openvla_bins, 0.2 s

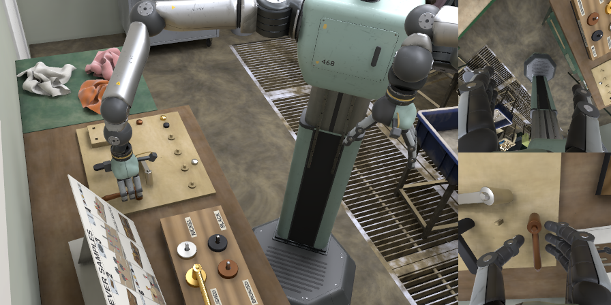R -305 112 1471, -1 72 70, 36 65 -67, 35, tips 0 -27 145, 23 25 147, 0 25 147, -23 26 147. L 353 -10 1123, -6 73 68, -95 -25 18, 126, tips 0 76 145, 23 -74 147, 0 -74 147, -23 -74 147. Base. Camera 1160, 6 -73 -68

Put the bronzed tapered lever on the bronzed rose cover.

128 131 130 128 128 128 71 128 128 128 128 128 128 128 128 128 128 128 128 128 128 128 128 128 128 255 128 128 128 128 128 128 128 128 128 128 128 128 128 128 128
